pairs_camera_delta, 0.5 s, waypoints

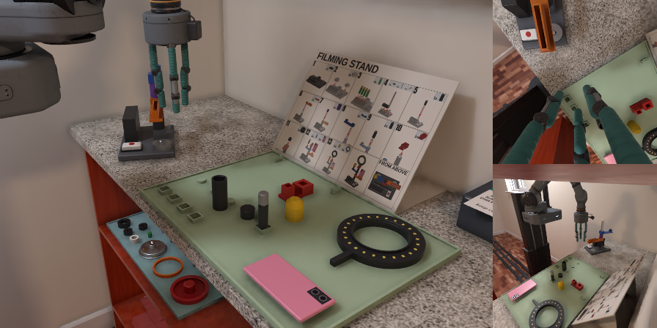R -164 -141 1027, 1 90 44, 70 -32 63, 45. Camera 1386, -1 -90 -43

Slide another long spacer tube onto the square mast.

position x=+100 y=+125 z=-100 rotation rx=-0.4 ry=-6.3 rz=-2.6
